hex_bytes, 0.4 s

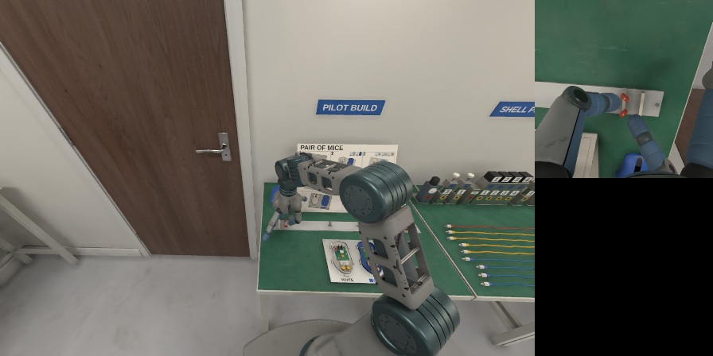R 77 646 513, 3 100 3, -74 0 67, 20, tips 0 -19 157, 124 0 138, 0 19 158, -124 0 138. Base. Camera 707, 0 64 76, 100 0 0

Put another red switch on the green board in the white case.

80380A8558028007E0E0F800800800800800800800800800800800800800800800
